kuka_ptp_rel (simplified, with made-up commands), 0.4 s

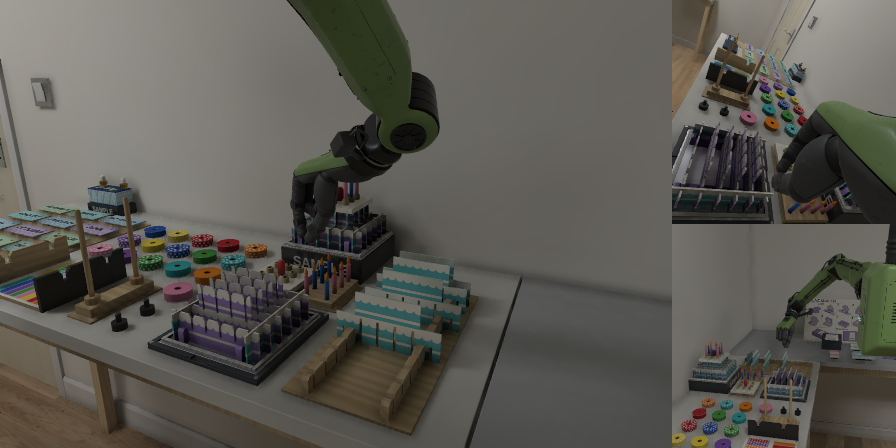R joints -51 105 74 62 61, 386 -457 167, 1 23 -97, 46 87 21, 0, tips 15 41 123, 16 57 124, 7 43 73, -10 40 66. Torso joints 798. Base. Camera -161 -729 367, 88 37 -29, 39 -92 0

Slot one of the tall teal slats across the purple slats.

PTP_REL {A1 0.54, A2 -2.83, A3 0.01, A4 -10.00, A5 10.26}
SET_thumb({thumb_x -1.0, thumb_y -13.2, thumb_z 3.8})
SET_index({index_x -1.8, index_y 6.7, index_z 3.7})
SET_middle({middle_x 0.0, middle_y 0.1, middle_z 3.2})
SET_ring({ring_x 0.0, ring_y 0.0, ring_z 2.6})
